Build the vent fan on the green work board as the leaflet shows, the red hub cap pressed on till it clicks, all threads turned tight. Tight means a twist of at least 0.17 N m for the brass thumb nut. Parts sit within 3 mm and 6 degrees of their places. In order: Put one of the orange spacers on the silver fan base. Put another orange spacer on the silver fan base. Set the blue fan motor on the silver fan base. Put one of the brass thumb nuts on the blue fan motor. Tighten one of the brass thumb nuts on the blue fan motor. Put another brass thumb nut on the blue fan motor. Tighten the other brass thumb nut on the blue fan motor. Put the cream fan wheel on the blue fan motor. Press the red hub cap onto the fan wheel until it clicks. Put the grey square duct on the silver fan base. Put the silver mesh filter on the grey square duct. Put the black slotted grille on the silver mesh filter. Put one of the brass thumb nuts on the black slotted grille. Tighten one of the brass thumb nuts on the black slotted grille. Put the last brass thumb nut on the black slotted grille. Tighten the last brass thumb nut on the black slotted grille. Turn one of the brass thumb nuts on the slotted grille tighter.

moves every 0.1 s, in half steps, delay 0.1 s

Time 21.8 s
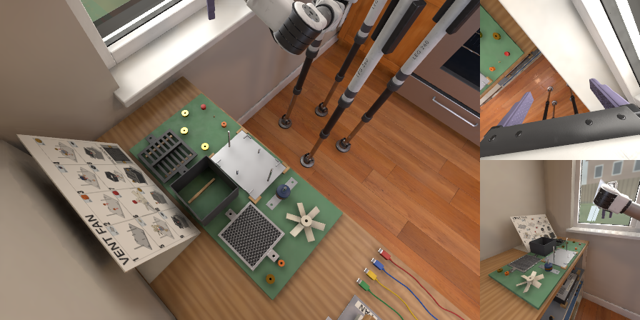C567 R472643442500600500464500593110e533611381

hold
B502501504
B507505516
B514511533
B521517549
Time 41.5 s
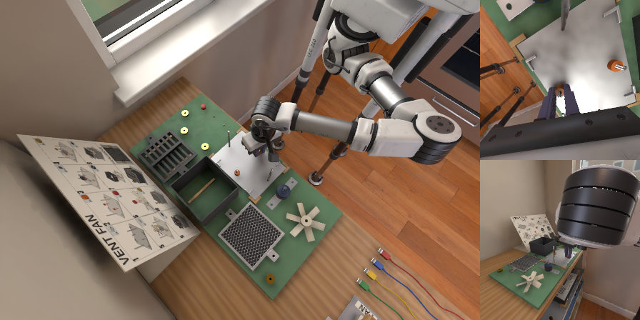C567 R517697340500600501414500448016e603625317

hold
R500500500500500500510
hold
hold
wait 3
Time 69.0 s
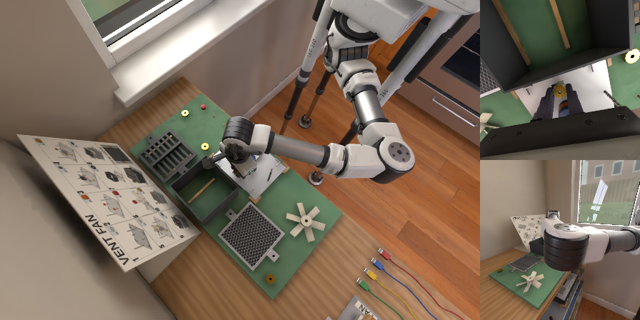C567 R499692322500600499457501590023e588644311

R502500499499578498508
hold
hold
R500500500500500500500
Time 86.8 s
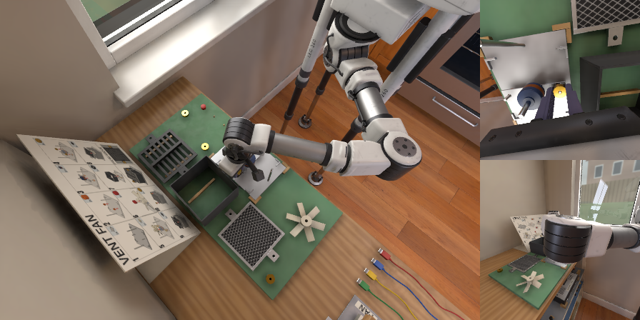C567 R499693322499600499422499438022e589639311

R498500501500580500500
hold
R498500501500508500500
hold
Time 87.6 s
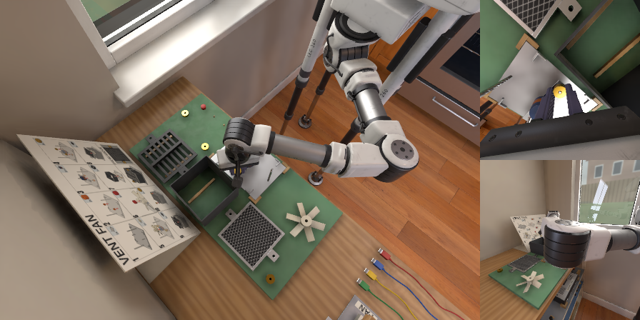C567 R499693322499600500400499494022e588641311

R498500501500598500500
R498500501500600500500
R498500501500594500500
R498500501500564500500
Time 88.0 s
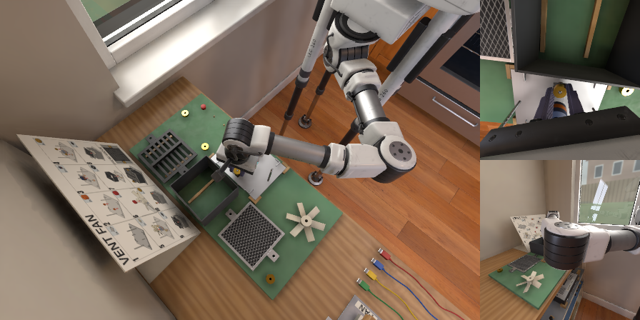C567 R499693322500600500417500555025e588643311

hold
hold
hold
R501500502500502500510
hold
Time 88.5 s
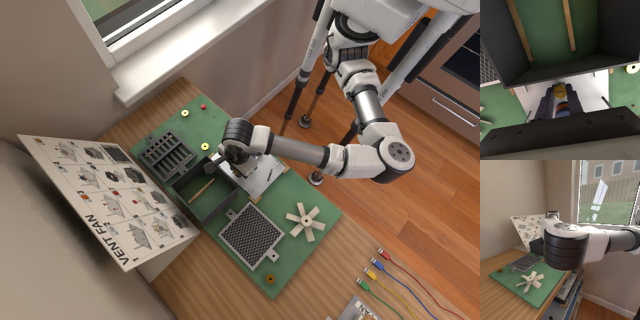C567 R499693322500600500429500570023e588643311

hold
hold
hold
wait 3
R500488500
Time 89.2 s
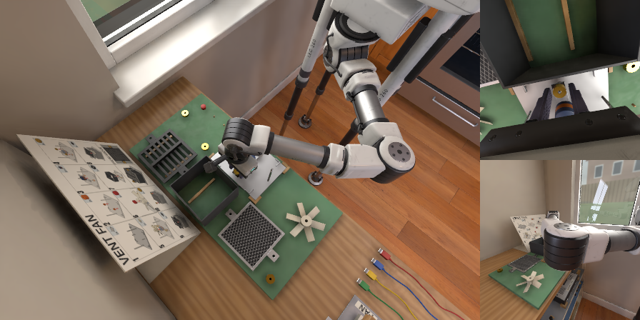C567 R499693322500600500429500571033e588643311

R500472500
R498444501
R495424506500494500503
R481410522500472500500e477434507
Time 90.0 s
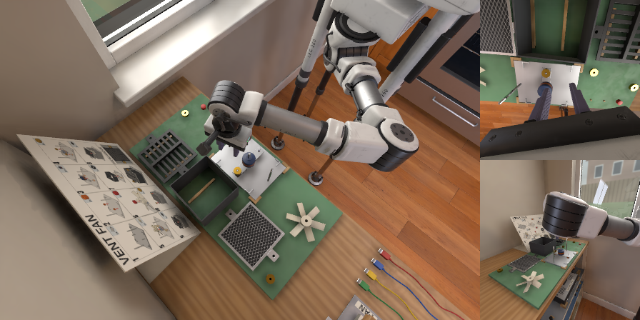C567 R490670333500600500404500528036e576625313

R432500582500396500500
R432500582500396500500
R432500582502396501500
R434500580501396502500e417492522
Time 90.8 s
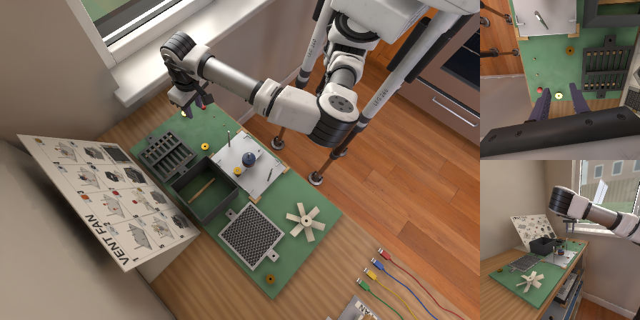C567 R462671366500600500460500409036e542617324

R438530574500402500500e420516538
R456564555500430500500e440538522
R475590530501460502500e466548504
R492590509
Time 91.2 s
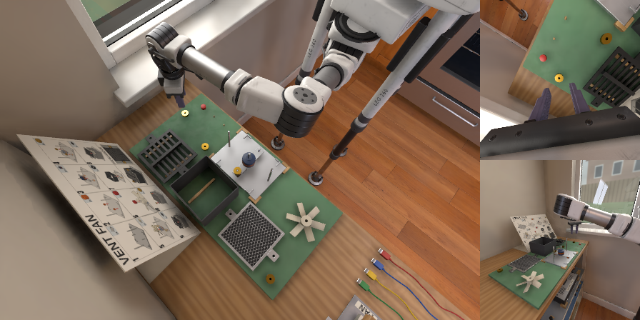C567 R453682377501600500509500400036e529622329

R499570502501496502500
R500546500
R500530500
R499516498
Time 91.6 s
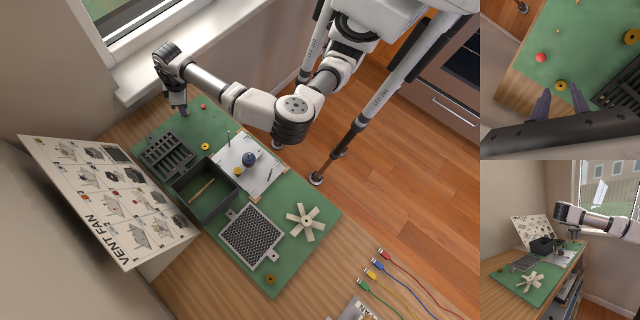C567 R453693378500600500511500401036e528628328

hold
hold
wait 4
R500510500
R500518500
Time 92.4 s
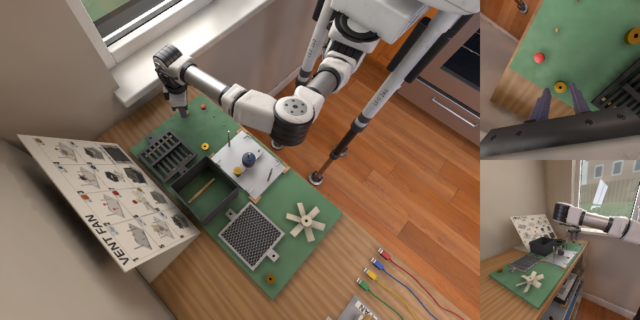C567 R453694377500600500511500401036e528628328

R500526500
R500524500
R500516500
hold
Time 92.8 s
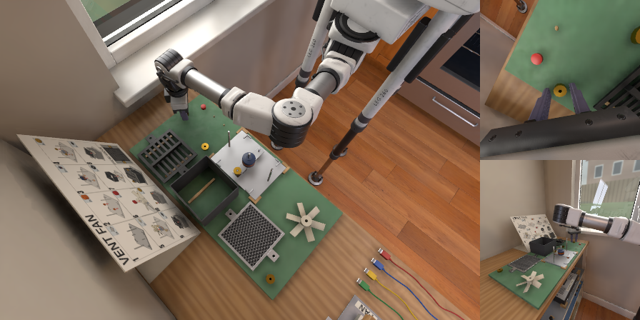C567 R453698377500600500511500401036e528630328

hold
R500500500500500500464
hold
hold
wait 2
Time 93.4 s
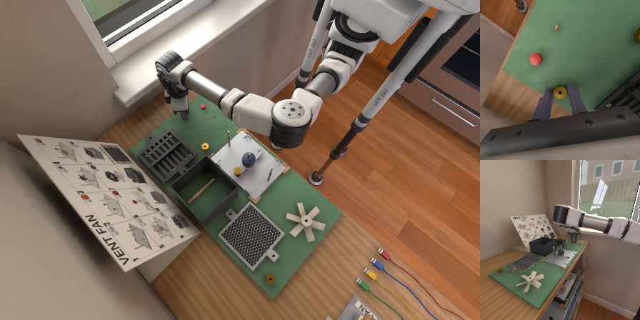C567 R453699377500600500511500401024e528630328

hold
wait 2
R500488500
R501472498500496500500
R512448492500486500500
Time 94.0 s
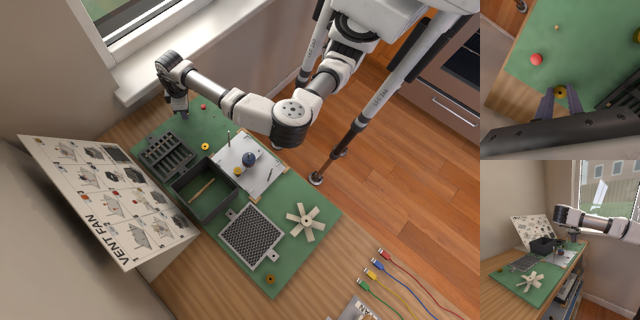C567 R453696377500600500511500401024e528629328

R530434483500470500500
R557432467500442500500
R582442453502416499500
R596454445501402498500e605476459
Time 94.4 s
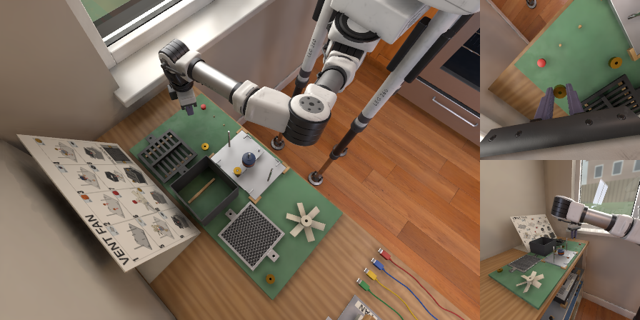C567 R463684371499600500546501411024e540620324

R602458443501398498500e610488462
R601462441499396498500e610506463
R601460441499396498500e615494474
R601462441499396498500e621480487
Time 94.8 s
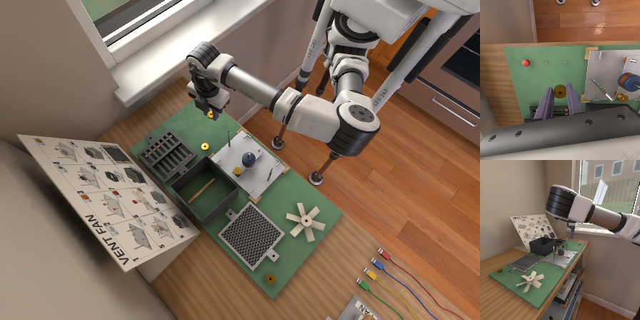C567 R483676360499600500593501463024e563619317

R600462442501396498500e621490492
R600462442501396498500e623494499
R600464442502398499500e625486513
R600480442499400498500e629472527
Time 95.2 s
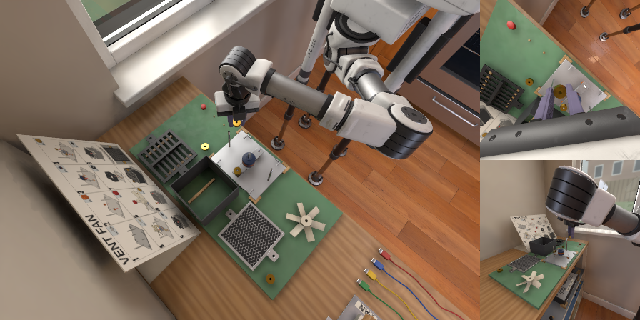C567 R503668348499600500594501533024e588616317

R593506448499406498500e615480531
R564552462499434498500e576504517
R530586481500468500500e535526500
R509588495500490500500e505532490
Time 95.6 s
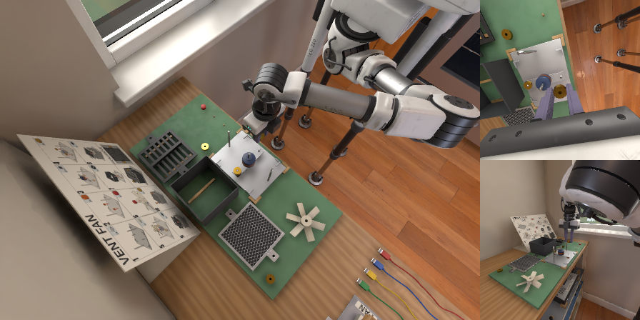C567 R516676340500600500569500572024e604616320

R502568499
R500546500
R500530500
R499516498
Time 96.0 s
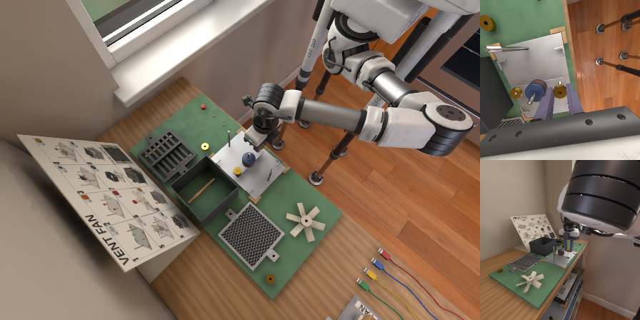C567 R517687340500600500568500573024e604620319

R500504500
hold
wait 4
R499506498
R499510498
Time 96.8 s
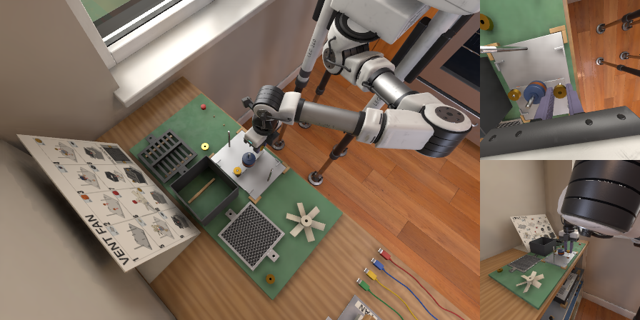C567 R517687340500600500568501573024e604620319

R499514498
R500516500
R500516500
R500518500
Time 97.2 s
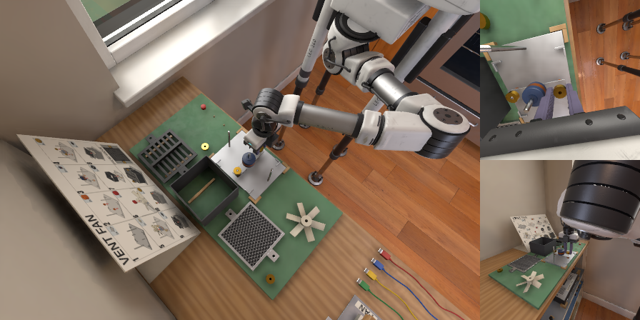C567 R517690340500600500568500573024e603621318

hold
hold
hold
R499502498500548500500
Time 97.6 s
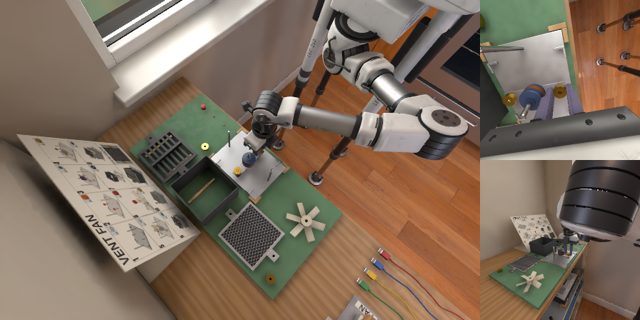C567 R517692340500600500568500573024e603622318

R499502498498594499500
R499502498498620499500e501538489
R499502498498624499500
R499502498500624500500
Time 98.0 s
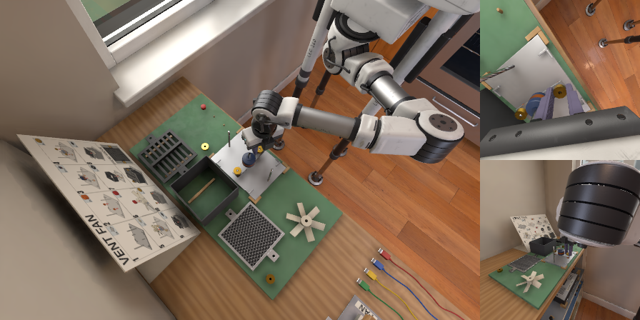C567 R517692340500600499598500521024e603628316

R499502498500624500500
R499502498499624498500
R499502498498626499500
R499502498498624499500
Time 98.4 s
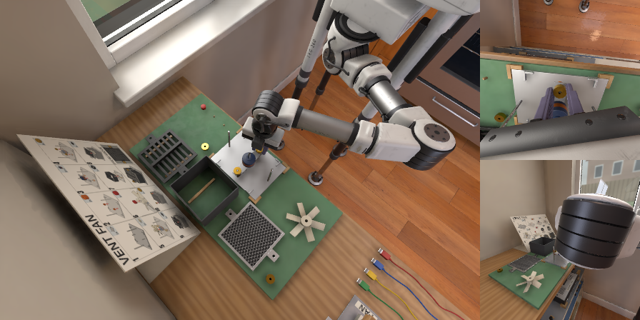C567 R517692340500600499580500440024e603633315

R499502498498624499500
R499502498499624498500
R499502498499624498500e498532494
R499502498498624501500
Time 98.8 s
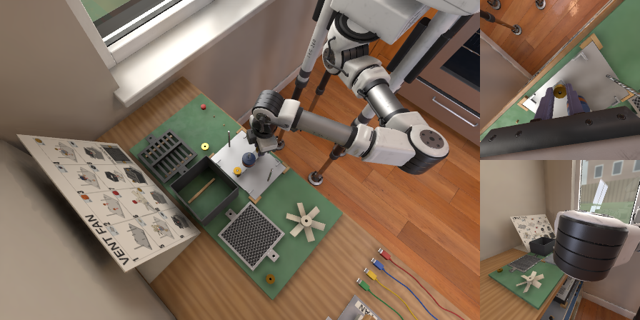C567 R517692340500600499508499400024e603638314

R499502498498624501500
R499502498498624499500
R499502498498624499500
R499502498499624498500
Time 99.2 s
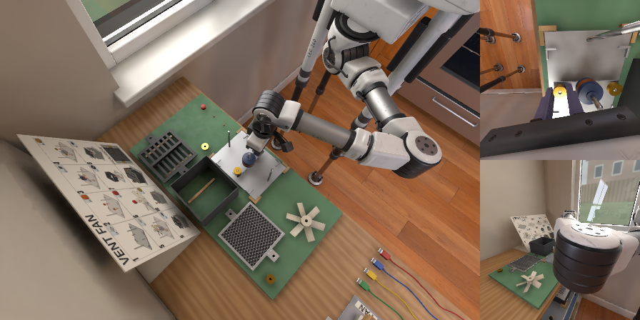C567 R517692340499600499430499429024e603643314

R499502498500624500500
R499502498500624500500e496524499
R499502498498624501500
R499502498498624501500e501488502
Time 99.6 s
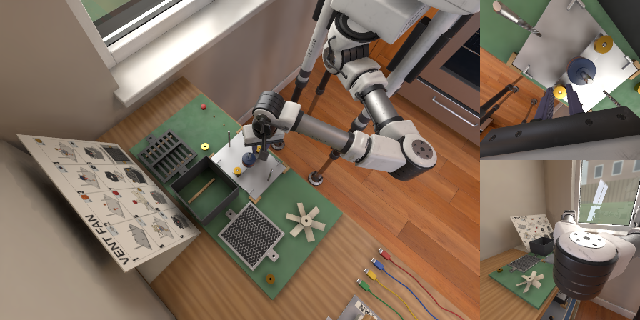C567 R517692340499600500400499506024e602647314

R499502498498624499500
R499502498498624499500
R499502498498624499500
R501502498498624499500
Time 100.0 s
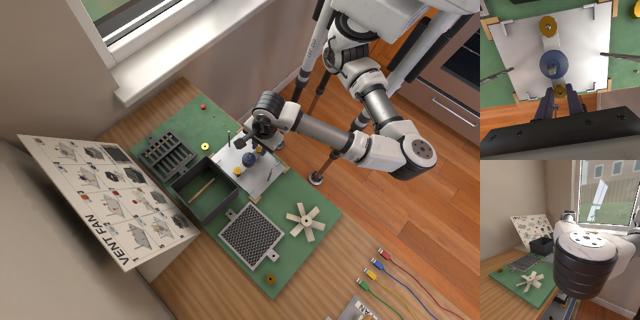C567 R517692340499600500439499579024e602646314

R501500498498616499500
R501500498498576499500
R499500498498532501500
hold
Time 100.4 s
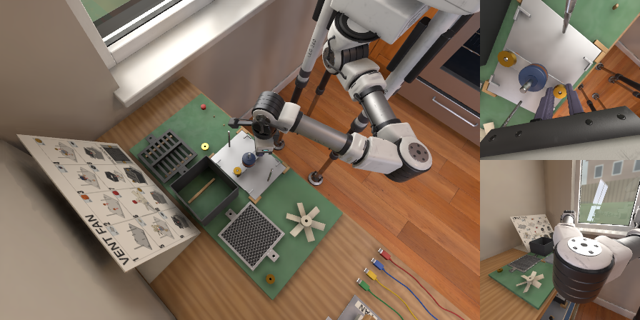C567 R517692340499600500500500600024e602648313

hold
R501500498499500498510
R501500498500500500507
hold
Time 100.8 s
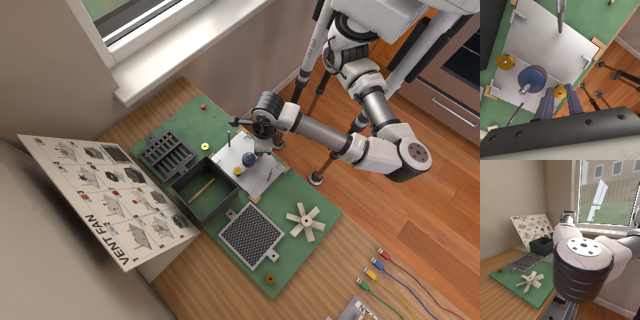C567 R517692340500600501500499600024e602648313

hold
hold
hold
R500500500499492498500
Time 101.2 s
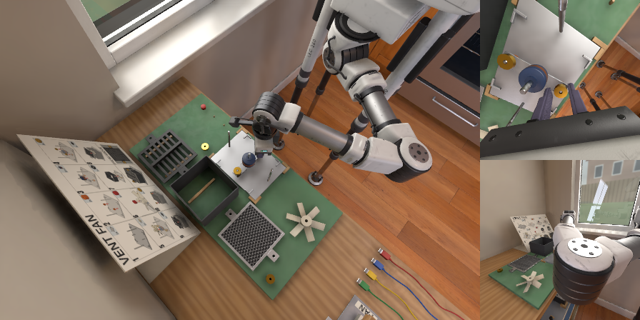C567 R517692340499600500500500600031e602648313

R500500500500454500500
R498500501500410500500
R500500500501384502500
R500500500500378500500
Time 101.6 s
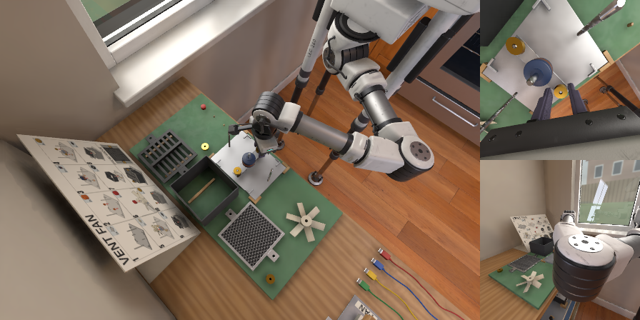C567 R517692340499600500451500587031e602645314

R500500500500378500500
R500500500501378502500
R500500500501378502500
R500500500501378502500e505482503
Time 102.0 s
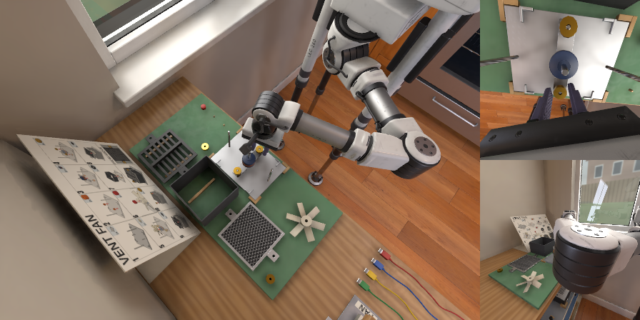C567 R517692340499600499402499521031e603641314

R498500501502378501500
R500500500502378501500
R500498500501378502500
R502500501500378500500e499480502
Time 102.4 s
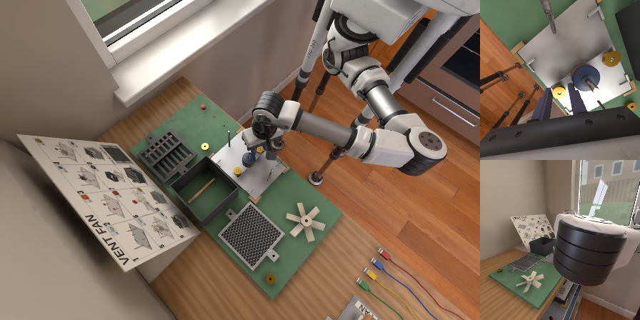C567 R517692340499600499419499441031e604636315

R500500500500378500500
R500500500501378502500
R500500500501378502500
R500500500501378502500
